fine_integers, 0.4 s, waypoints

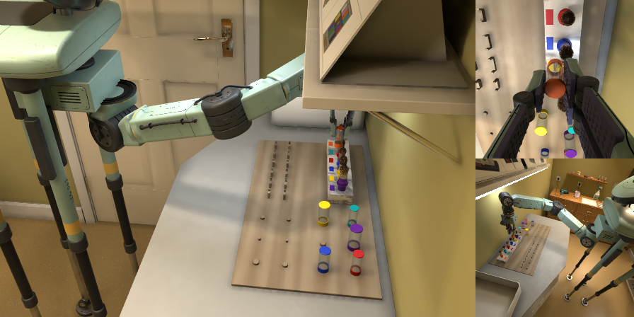R 814 118 184, -1 0 -100, 100 2 -1, 19. Base. Camera 735 -1012 868, -15 81 -57, 99 16 -3
81444,11771,18416,-22030,-22388,114,1864,0,0,0

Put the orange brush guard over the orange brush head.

82869,26370,16906,-22040,-22418,12,1017,5,0,0
